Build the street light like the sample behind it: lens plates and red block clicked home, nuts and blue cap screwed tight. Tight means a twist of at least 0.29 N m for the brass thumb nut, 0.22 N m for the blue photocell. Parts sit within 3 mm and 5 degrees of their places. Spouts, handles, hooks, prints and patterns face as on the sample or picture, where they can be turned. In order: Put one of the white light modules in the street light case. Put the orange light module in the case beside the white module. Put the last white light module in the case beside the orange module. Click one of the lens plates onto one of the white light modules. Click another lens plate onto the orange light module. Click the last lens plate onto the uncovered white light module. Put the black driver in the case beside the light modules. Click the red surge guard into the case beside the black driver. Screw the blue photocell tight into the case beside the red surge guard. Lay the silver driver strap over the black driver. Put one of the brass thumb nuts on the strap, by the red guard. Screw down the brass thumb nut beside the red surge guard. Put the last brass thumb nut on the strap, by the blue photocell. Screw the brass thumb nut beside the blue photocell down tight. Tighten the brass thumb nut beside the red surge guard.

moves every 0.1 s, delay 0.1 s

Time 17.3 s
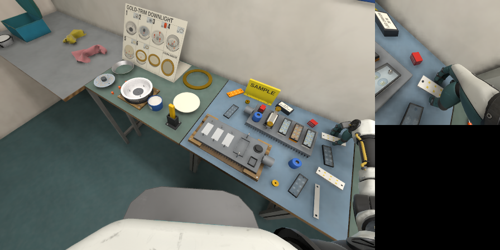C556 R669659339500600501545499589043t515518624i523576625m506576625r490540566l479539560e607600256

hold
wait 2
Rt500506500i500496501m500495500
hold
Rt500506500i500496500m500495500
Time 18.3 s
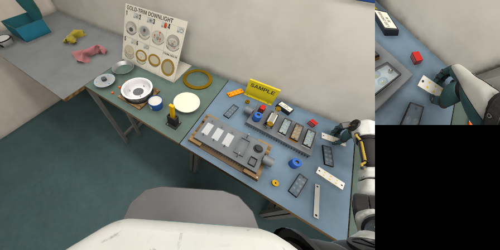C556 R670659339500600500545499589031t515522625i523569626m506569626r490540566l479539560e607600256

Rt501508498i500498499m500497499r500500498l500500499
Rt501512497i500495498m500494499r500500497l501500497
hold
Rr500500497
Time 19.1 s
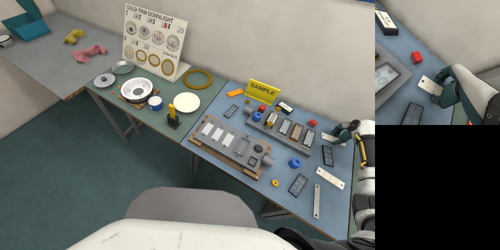C556 R670659339500600500545499589030t515524624i524569625m507569625r491540561l480539555e607600256

hold
R497492500500499500500r500501497l500500498
R495481500
R489469501500496500500
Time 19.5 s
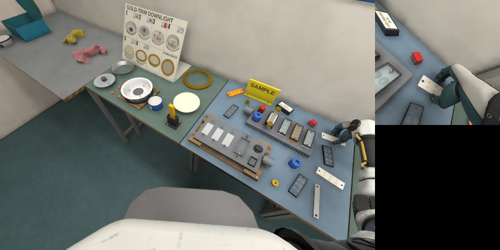C556 R669658339500600500545500589030t515524624i524569625m507569625r491540558l479539553e607600256

R480462500500492499500r499501499l500501499
R468463501500487500500
R458467502500483500500
R450473503500480501500r500502499l500501499
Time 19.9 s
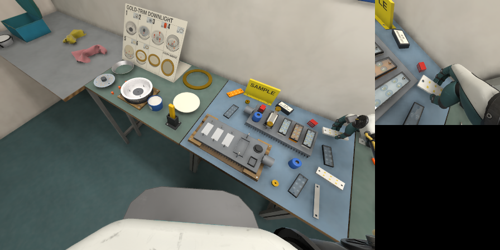C556 R658644340501600500531499595030t515524624i524569625m507569625r490541557l479540552e613595245

R446478504500477500500
R444483504500476501500
R442487505500476501500
R445490504500477501500
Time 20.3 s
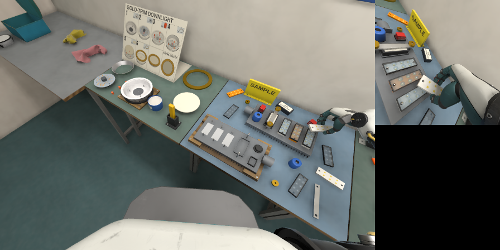C556 R640638341501600500504500600030t515524624i524569625m507569625r490543556l478541551e616590240

R452493504500480500500
R463495503500485500500
R475497502500490501500
R486498501500494501500
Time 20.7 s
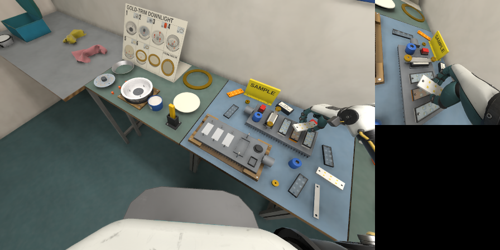C556 R623636343501600500480500598030t515524624i524569625m507569625r490543556l478541551e615592240

hold
hold
hold
hold
B507503502
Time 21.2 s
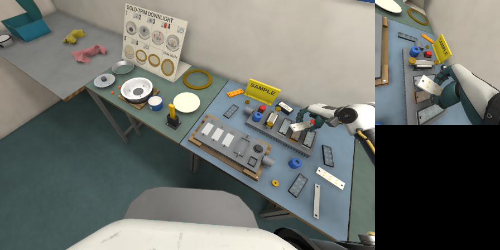C556 R621636343500600500476499597030t515524624i524569625m507569625r490543556l478541551e615593241

B518507506
B529511509
R497500506t502510498m499494498l500501500 B534513510
B531513509
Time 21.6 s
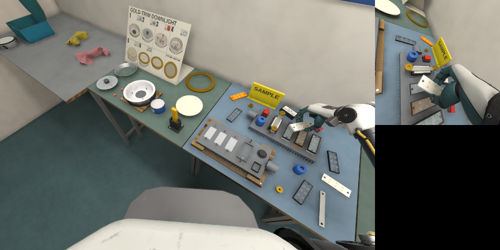C555 R621636344500600501476499597030t515524624i524569625m507569625r490543556l478541551e614594241

B522509507
hold
hold
hold
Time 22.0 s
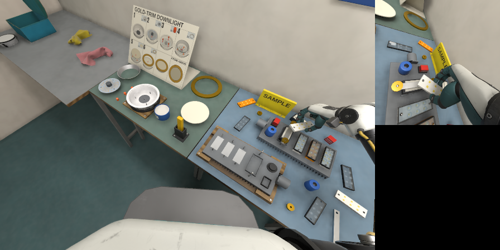C556 R622636341500600500476500597030t516524624i523569625m506568625r490543556l478542551e616592237

Rt500511498m500495498
hold
hold
hold
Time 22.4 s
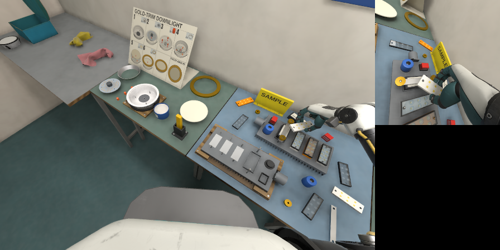C556 R621636343500600501476499597030t516524625i523569625m506568625r490543556l478542551e615593241

hold
hold
hold
Rt499511497
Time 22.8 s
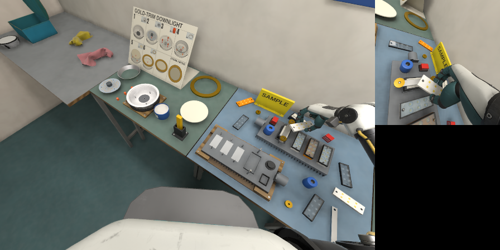C556 R621636343500600500476499597030t516524625i523569625m506568625r490543556l478542551e615593241

R495497499500499500500
R484494495500496500500
R471491490500492500500
R456491484500487500500
